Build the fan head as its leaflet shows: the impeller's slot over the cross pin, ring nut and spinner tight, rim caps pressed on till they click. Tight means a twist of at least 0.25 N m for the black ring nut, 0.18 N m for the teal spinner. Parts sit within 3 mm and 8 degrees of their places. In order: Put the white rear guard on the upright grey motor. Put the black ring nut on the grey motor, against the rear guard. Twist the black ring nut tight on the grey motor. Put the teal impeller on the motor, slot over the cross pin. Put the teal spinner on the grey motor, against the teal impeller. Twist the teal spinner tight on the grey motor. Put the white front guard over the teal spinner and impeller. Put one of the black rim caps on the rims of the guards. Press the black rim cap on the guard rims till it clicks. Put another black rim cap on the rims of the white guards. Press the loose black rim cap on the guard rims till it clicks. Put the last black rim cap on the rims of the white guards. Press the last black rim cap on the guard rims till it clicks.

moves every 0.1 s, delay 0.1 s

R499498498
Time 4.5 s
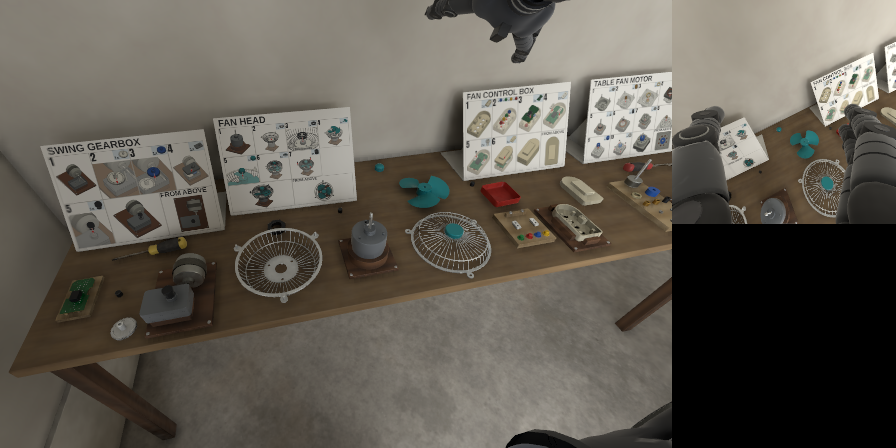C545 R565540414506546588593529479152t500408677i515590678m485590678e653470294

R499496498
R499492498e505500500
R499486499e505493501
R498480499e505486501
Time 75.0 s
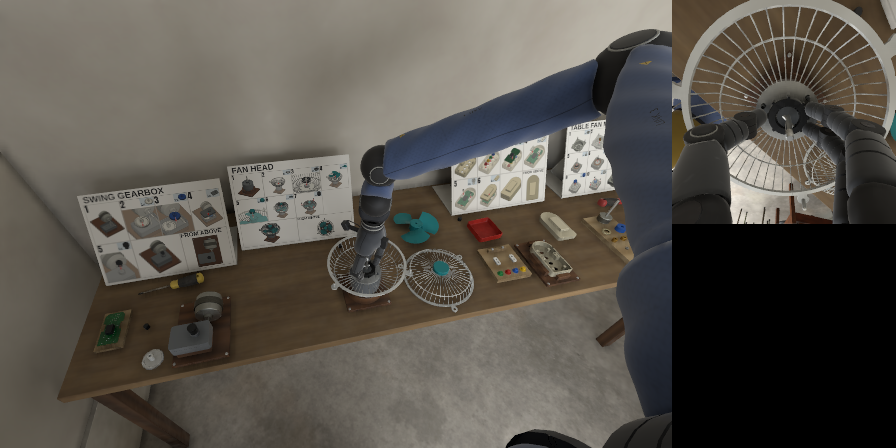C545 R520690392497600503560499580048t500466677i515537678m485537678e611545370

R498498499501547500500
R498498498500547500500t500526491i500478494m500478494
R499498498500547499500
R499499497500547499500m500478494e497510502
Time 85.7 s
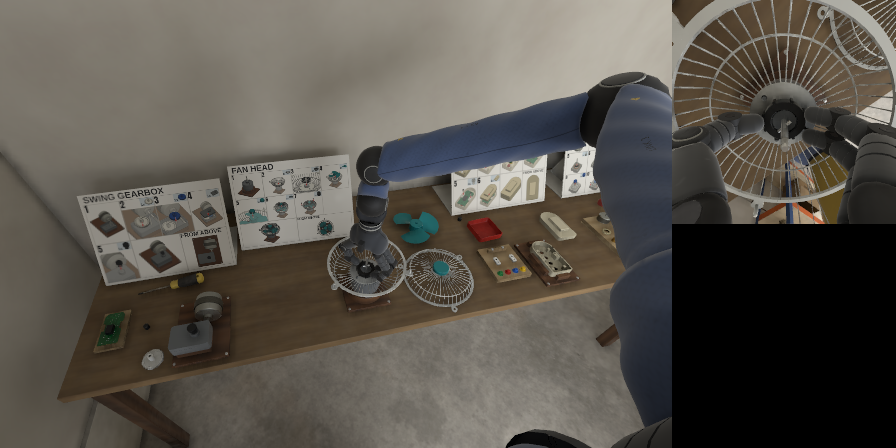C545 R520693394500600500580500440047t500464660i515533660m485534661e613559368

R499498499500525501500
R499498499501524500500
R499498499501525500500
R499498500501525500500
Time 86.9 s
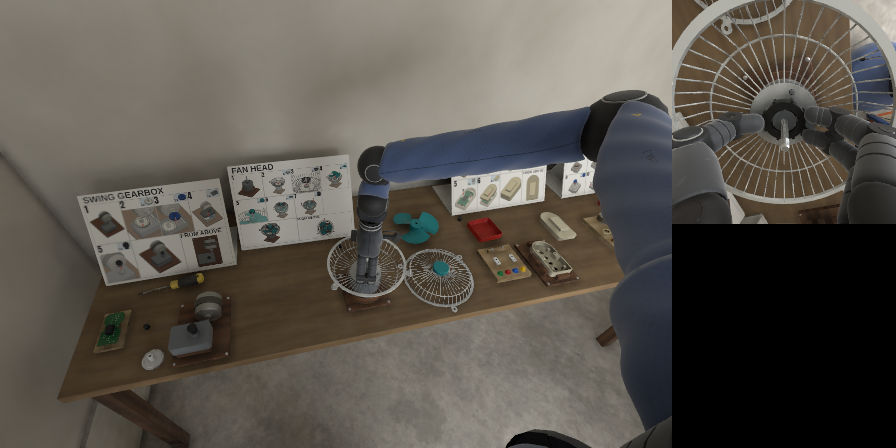C545 R520693394500600500484500401047t500465660i515533660m485534661e616565367

R499498499501525500500
R499498499501525500500
R499498499501525500500
R499498500500525499500e501504499
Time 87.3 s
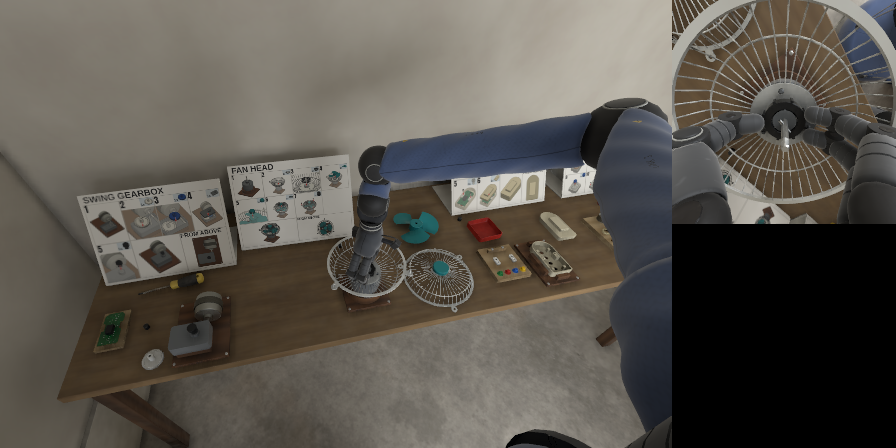C545 R520693394500600500449499414047t500465660i515533660m485534661e617568366

R499498500500525499500
R499498500501525500500
R499498499501525500500m500487494
R500498499501525499500e501504499
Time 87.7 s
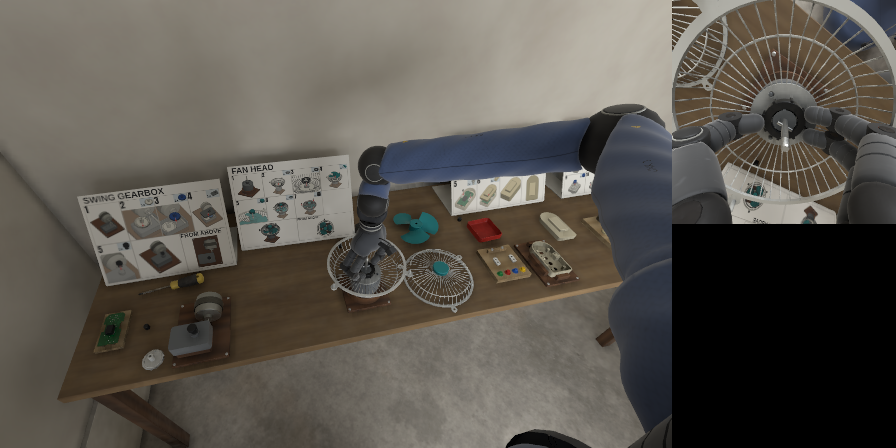C545 R521693394500600500422499437047t500465660i515533660m485534661e618570365

R500499498500526499500t500514493m500490497
R499499498500526499500
R499499498500525500500e501498500
R499499499500520500500e499491502
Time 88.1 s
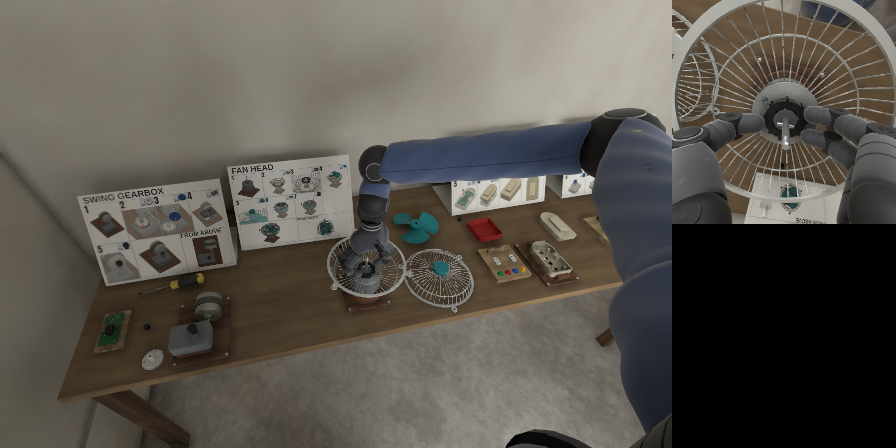C545 R521693394500600500405500469045t500465660i515533661m485532660e618572365

R499499500500514500500e499491502
R499499499500510500500
R499499499500510500500
R500499499500500500500m500488495
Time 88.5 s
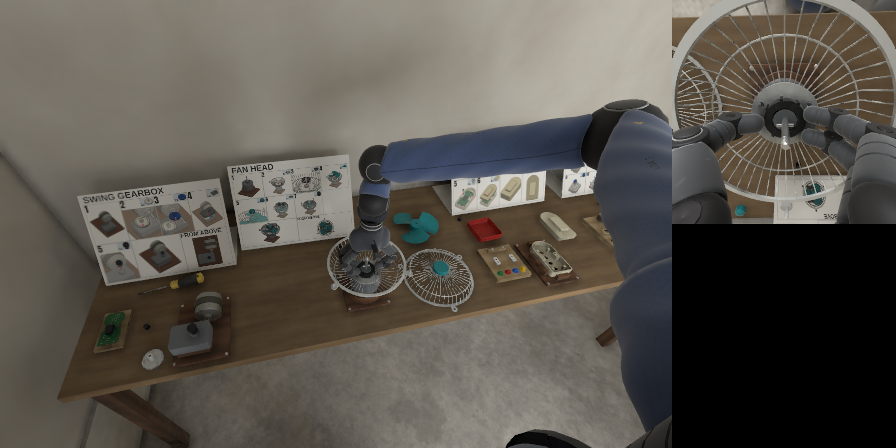C545 R521692394500600500401500489045t500465660i515532661m485533661e618568366

hold
hold
hold
hold
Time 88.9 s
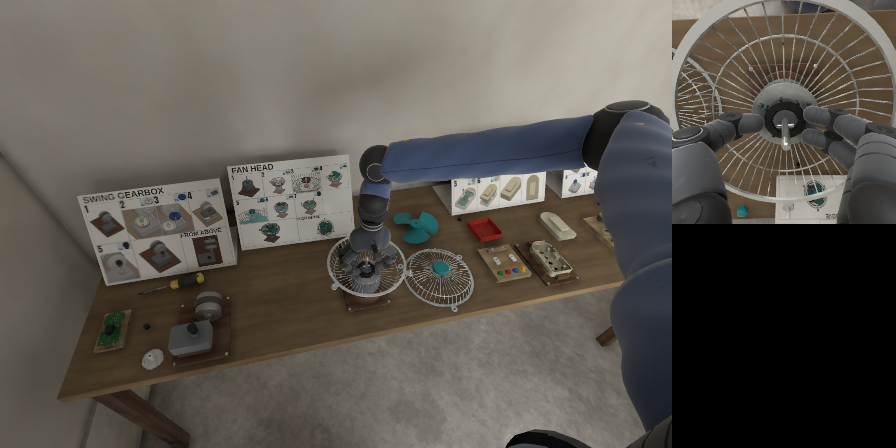C545 R521692394499600500401499489045t500465659i515532661m485533661e618569365

hold
R499499499500501500500
R499499499500503500500
R499499499500505500500
R499499499500505499500
